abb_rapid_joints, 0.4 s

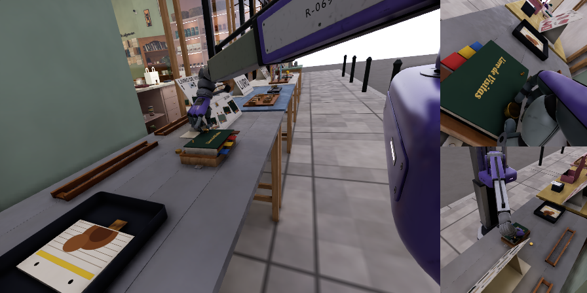R joints 28 80 275 30 -102 -127, 673 -247 863, 1 0 -100, -15 99 0, 15, tips 17 24 104, 17 71 106, 7 36 86, -9 31 78, -18 32 70. Torso joints 700. Base. Camera 176 306 1107, 57 -73 -39, -81 -57 -12
MoveAbsJ [28.5,79.6,274.6,29.6,-102.0,-126.8], vmax, fine, tool0;
g_MoveTo 14.5;
Set_thumb [17.1,24.3,104.4];
Set_index [17.3,71.4,105.5];
Set_middle [6.7,36.3,86.0];
Set_ring [-8.6,31.1,78.2];
Set_little [-18.2,32.0,70.3];
Set_torso [700.3];
Set_base [0.0,0.0,0.0];

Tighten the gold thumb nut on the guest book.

MoveAbsJ [28.5,79.4,274.7,29.7,-101.8,-126.3], vmax, fine, tool0;
g_MoveTo 7.9;
Set_thumb [17.1,29.3,104.4];
Set_index [17.3,66.4,105.5];
Set_middle [6.7,36.5,86.2];
Set_ring [-8.6,31.0,77.6];
Set_little [-17.7,32.9,70.2];
